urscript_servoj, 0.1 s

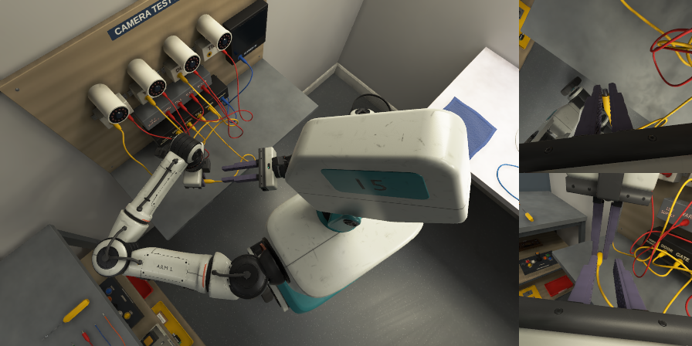R joints 54 25 -83 134 9 -55 -127, 359 144 164, 47 81 -34, 87 -50 0, 28. L joints 84 54 -76 119 91 -100 -57, 392 223 129, 0 0 -100, 85 -52 0, 13. Torso joints 347. Base. Camera 53 242 1038, 27 -21 -94, -51 -86 4
servoj([0.9378, 0.4370, -1.4428, 2.3392, 0.1519, -0.9610, -2.2216]) # right
rq_move(200) # right
servoj([1.4628, 0.9395, -1.3214, 2.0716, 1.5938, -1.7480, -0.9910]) # left
rq_move(230) # left
set_torso([0.347])
set_base([0.000, 0.000, 0.0000])

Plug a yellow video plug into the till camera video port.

servoj([0.9075, 0.3099, -1.4462, 2.2448, 0.1024, -1.0107, -2.2210]) # right
servoj([1.4637, 0.9399, -1.3200, 2.0718, 1.5959, -1.7483, -0.9911]) # left
rq_move(255) # left
set_base([0.000, 0.000, -0.0002])
